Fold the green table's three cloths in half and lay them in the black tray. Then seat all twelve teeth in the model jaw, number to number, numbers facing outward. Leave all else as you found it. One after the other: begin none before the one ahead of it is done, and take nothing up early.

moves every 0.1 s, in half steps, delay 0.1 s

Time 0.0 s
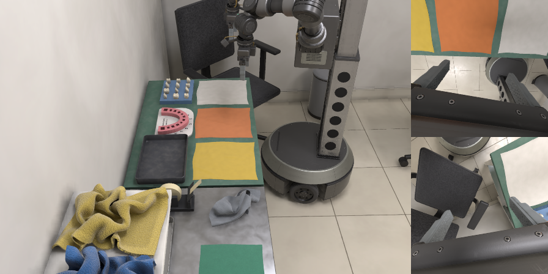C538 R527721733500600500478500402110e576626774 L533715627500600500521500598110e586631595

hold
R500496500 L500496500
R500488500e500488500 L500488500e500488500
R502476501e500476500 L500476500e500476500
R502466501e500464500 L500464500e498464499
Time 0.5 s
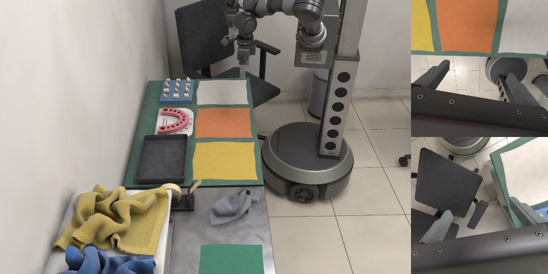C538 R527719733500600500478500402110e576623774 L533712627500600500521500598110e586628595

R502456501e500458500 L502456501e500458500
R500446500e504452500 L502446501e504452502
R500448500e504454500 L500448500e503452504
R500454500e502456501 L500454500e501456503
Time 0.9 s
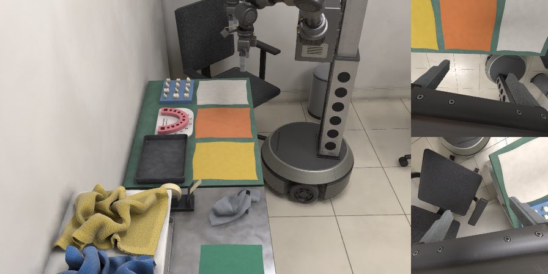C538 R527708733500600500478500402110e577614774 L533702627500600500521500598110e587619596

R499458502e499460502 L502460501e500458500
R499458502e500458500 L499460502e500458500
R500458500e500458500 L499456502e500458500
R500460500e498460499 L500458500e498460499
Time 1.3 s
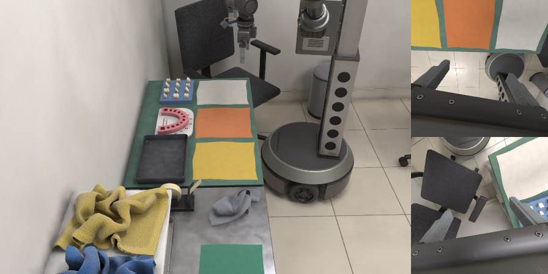C538 R527699733500600500478500402110e577605774 L533693628500600500521500598110e587610596

R500460500e500460500 L502458501e500458500
R500460500e500460500 L500462500e500460500
R500460500e500460500 L500460500e500460500
R500460500e500460500 L500460500e500460500
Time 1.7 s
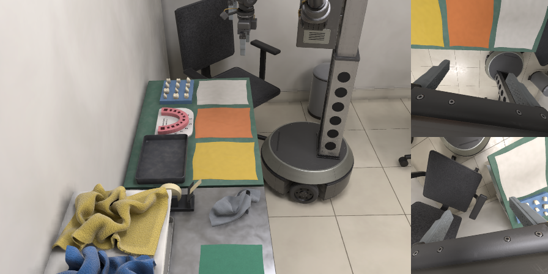C538 R527691733500600500478500402110e577596774 L533684627500600500521500598110e587601596

R500460500e500458500 L500458500e500458500
R502458501e500458500 L502458501e500458500
R502458501e500458500 L502460501e498460499
R500460500e500460500 L500460500e498460499
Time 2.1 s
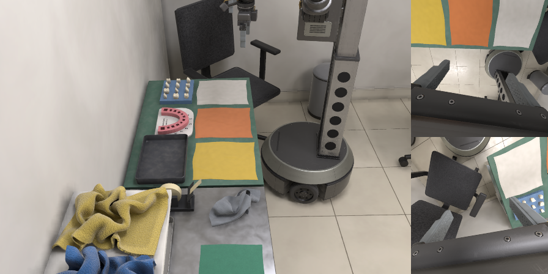C538 R527682733500600500478500402110e577587774 L533675627500600500521500598110e587592596

R500460500e500460500 L500460500e498460499
R500464500e497462501 L500464500e498462499
R500472500e494464499 L500472500e495466496
R500486500e496478500 L500486500e495480496
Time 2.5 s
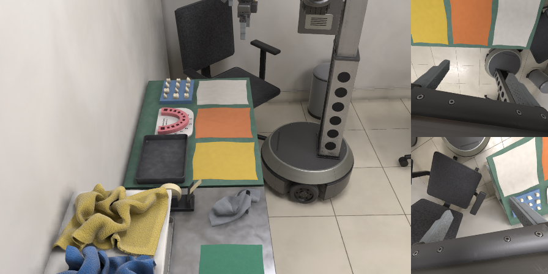C538 R527674733500600500478500402110e576579774 L533668627500600500521500598110e586584595

L500496500
hold
hold
hold
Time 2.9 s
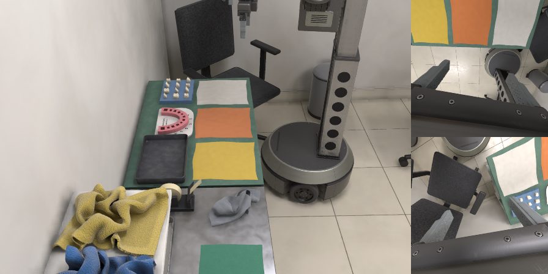C538 R527674733500600500478500402110e576578773 L533668627500600500521500598110e586584595

B500500501
B500500508
B500500523
B500500539
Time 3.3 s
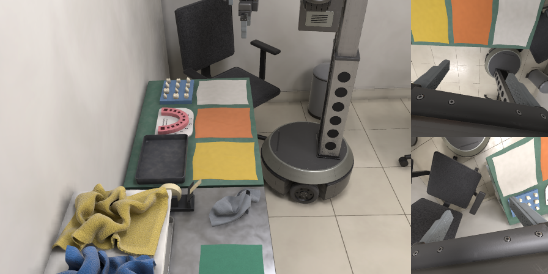C538 R526674730500600500481500402110e575578772 L536668625500600500519500598110e590584594

L503500495 B500500553
R503498495 L504500495 B500500563
B500500568
B500500570
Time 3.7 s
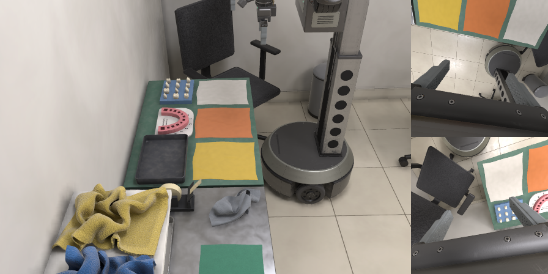C538 R526674709500600500499500400110e566578759 L554668607500600500501500600110e613584586

L502498501 B500500568
B500500562
B500500550
L498500504 B500500537
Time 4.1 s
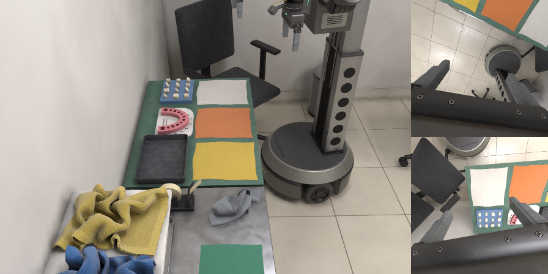C538 R530674688500600500517500402110e560578745 L577668593500600500482500598110e638584584

R498500504 L496498505 B500500522
hold
R497500505 L496498505 B500500501
B500500501
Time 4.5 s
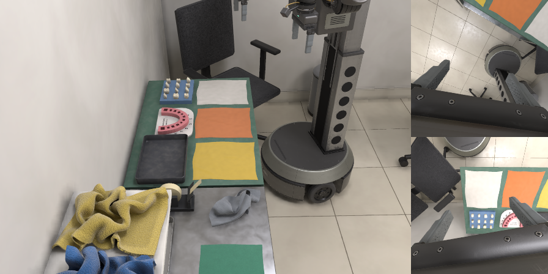C538 R532674684500600500521500402110e559578741 L581668591500600500478500598110e643584584

B500500504
B500500506
B500500508
B500500509
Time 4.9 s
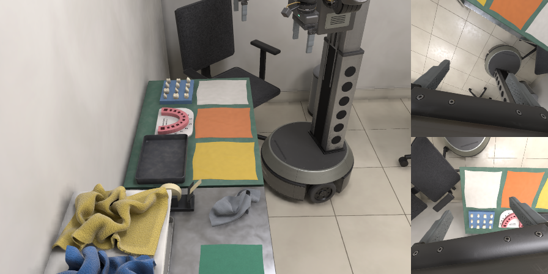C538 R532674682500600500523500403110e559578740 L583668590500600500477500597110e645583584

R499500502 B500500510
B500500511
B500500513
B500500514
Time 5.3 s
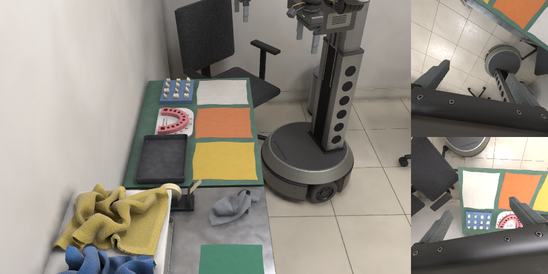C538 R533674679500600500526500403110e558578738 L588667588500600500474500596110e650583584

B500500514
B500500515
B500500516
B500500517
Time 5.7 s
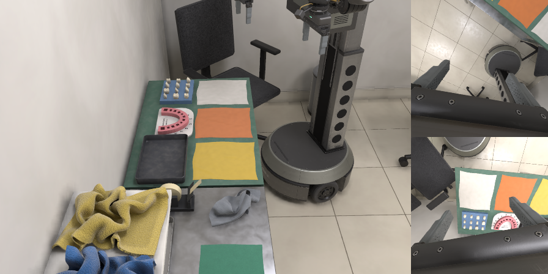C538 R535674674500600500530500405110e557578734 L594668586500600500469500595110e656583585

B500500517
B500500517
B500500518
B500500518
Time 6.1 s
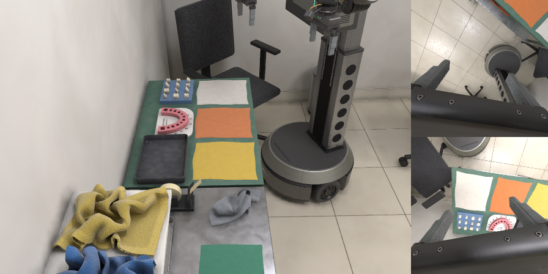C538 R538674668500600500535500406110e557578729 L601668584500600500464500593110e663584586

B500500518
B500500517
B500500517
B500500516
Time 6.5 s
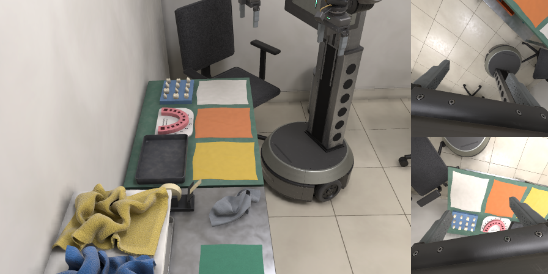C538 R541674663500600500540500408110e556578725 L608668582500600500459500591110e670584587

B500500516
B500500516
B500500515
B500500513
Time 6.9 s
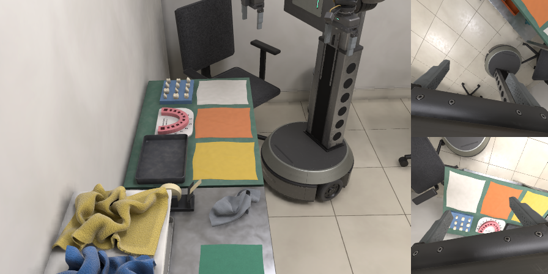C538 R544674658500600500545500410110e556578721 L615668580500600500455500589110e676584589

B500500512
B500500512
B500500511
B500500509
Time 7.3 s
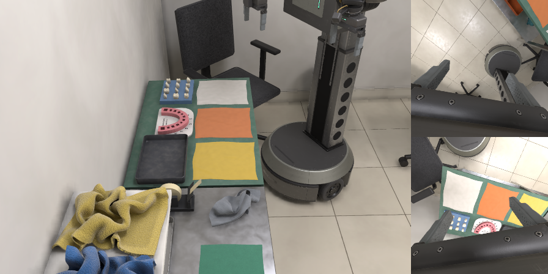C538 R546674655500600500548500412110e556578718 L619667580500600500452500588110e681584590

B500500507
B500500506
B500500505
hold
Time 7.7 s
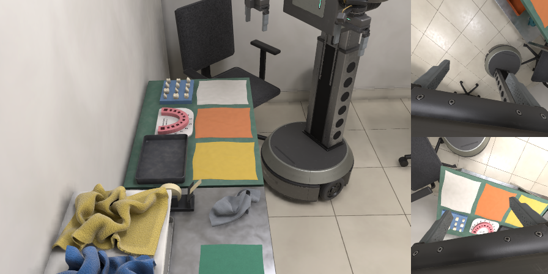C538 R547674653500600500549500413110e556578716 L622667579500600500450500587110e683583591

hold
hold
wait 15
B500500501
B501500506
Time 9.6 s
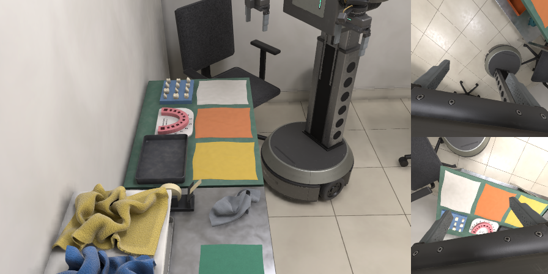C538 R547674653500600500550500413110e556578716 L622667579500600500450500587110e683583591

B503500516
B505500527
R501500498 L503500499 B507500537
B510500552
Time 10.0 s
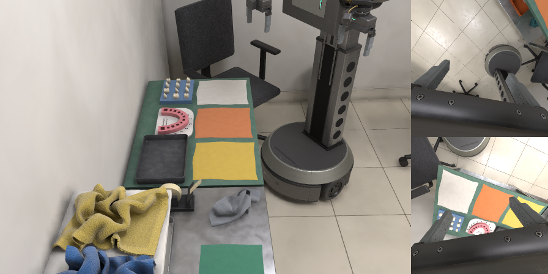C538 R550674648500600500554500416110e556578712 L629668578500600500446500584110e689583593

B514500565
R502502496 L502502496 B515500572
B512500569
R501500498 B510500572
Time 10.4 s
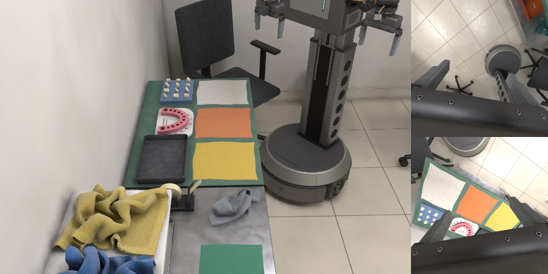C538 R560674627500600500569500428110e554578692 L651668574500600500431500572110e708584601

B510501577
B510501581
R504498502 B512501583
B513501581
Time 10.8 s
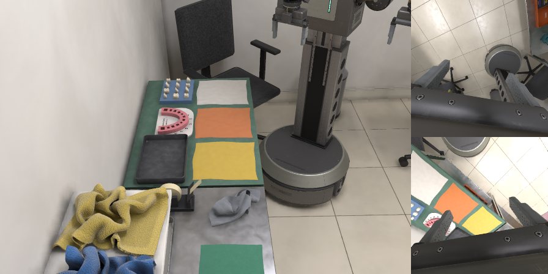C538 R580673610500600500584500446110e558578669 L681667579500600500416500554110e730584618

B514501581
B514501580
B513501578
B512501573
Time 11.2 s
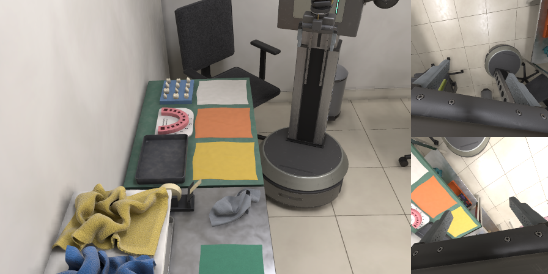C538 R600674595500600500594500465110e565578653 L705668587500600500406500535110e743584633

B512501568
R497500501 B511501560
B509501552
B508501544
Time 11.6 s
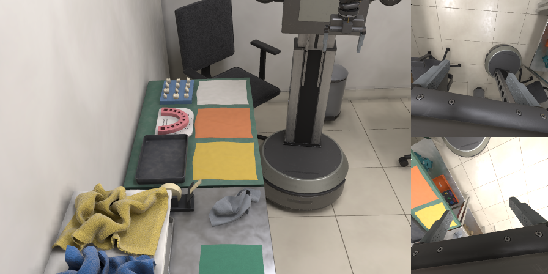C538 R623674587500600500599500485110e578578633 L727668601500600500401500514110e756584657

L497498501 B507501535
L497498501 B505501526
R498500499 B502501515
R496500500 L496498498 B501501506
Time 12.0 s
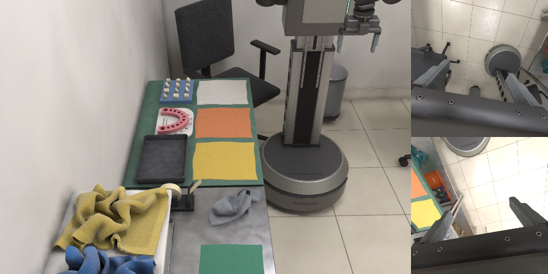C538 R632674585500600500600500494110e584578627 L735668607500600500400500506110e758584665

B505501501
B514501499
B524501499
B533500498
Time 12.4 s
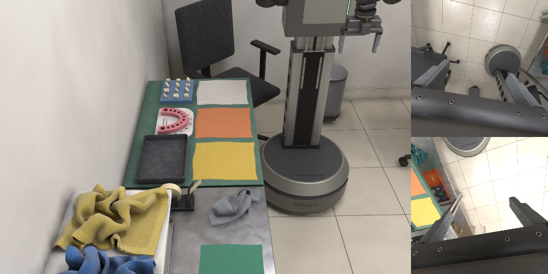C538 R632673581500600499600500494110e584578621 L735667604500600499400500505110e758583660

B541500497
L498502495 B549500498
B555500499
B561500499
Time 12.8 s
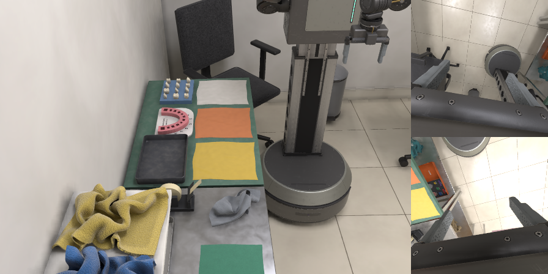C538 R630674560500600500600500494110e582578601 L733667582500600500400500506110e757583640

B565500499
B567500500
B569500500
B570500500
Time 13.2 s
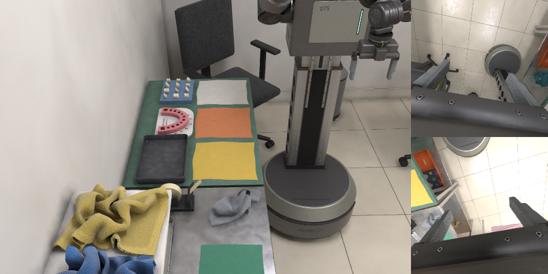C538 R629674530500600500600500494110e581578572 L732667553500600500400500506110e755583610

B567500500
B564500500
B560500500
B555500500
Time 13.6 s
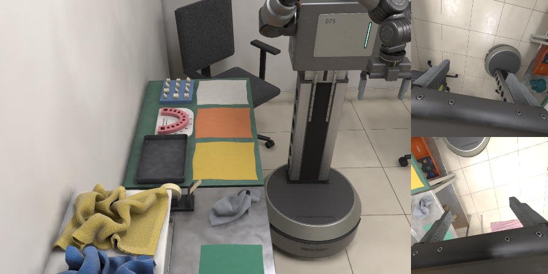C538 R627674502500600500600500494110e579578544 L730668524500600500400500506110e753583582

B549500500
B541500500
B531500500
B522500500
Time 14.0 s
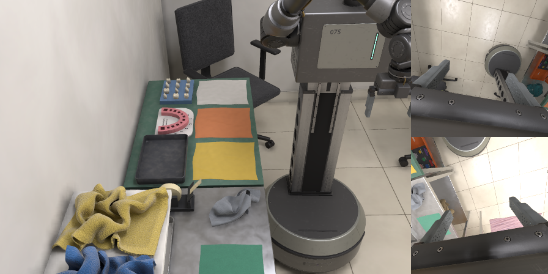C538 R626674483500600501600500494110e578578526 L729668506500600500400500506110e752583564

B513500500
hold
B500500497
B499500492
